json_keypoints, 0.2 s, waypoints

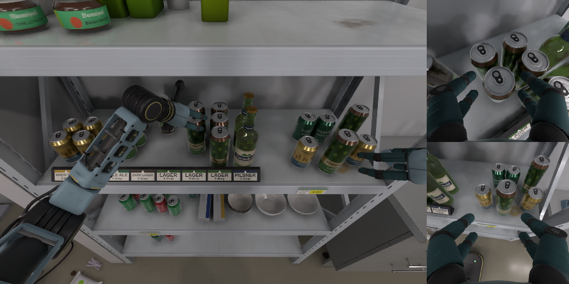R 417 -404 207, 70 10 -71, 14 -99 0, 75, tips 19 -46 131, 19 46 131, -19 46 131, -19 -45 131. L 627 72 170, 63 -37 -68, -50 -87 1, 72, tips 19 44 131, 19 -44 131, -19 -44 131, -19 45 131. Base. Head 0 45. Camera 136 -2 556, 70 0 -71, 0 -100 0
{"right": {"points": [332.6, -415.8, 291.8, 410.2, -357.2, 206.9, 423.2, -451.5, 207.1], "thumb": [18.9, -45.8, 130.6], "index": [18.6, 45.6, 131.1], "middle": [-18.6, 45.9, 130.9], "ring": [-18.6, -45.3, 131.3]}, "left": {"points": [551.2, 116.4, 252.0, 604.0, 32.5, 170.3, 649.8, 111.9, 169.8], "thumb": [19.2, 44.4, 131.3], "index": [18.6, -43.6, 131.2], "middle": [-18.6, -43.7, 131.2], "ring": [-18.6, 44.5, 131.0]}, "base": [0.0, 0.0, 0.000], "head": [-0.001, 0.786]}

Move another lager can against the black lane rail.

{"right": {"points": [332.5, -415.3, 291.9, 409.7, -356.0, 207.1, 423.5, -450.2, 207.2], "index": [18.6, 44.9, 131.1], "middle": [-18.6, 46.8, 130.8], "ring": [-18.6, -45.5, 131.3]}, "left": {"points": [528.4, 157.4, 278.7, 584.1, 72.0, 200.3, 629.7, 152.4, 199.7], "thumb": [19.1, 44.1, 131.5], "index": [18.6, -44.7, 131.1], "middle": [-18.6, -43.8, 131.2], "ring": [-18.6, 45.2, 131.0]}, "base": [-0.6, -0.3, 0.001], "head": [0.001, 0.786]}
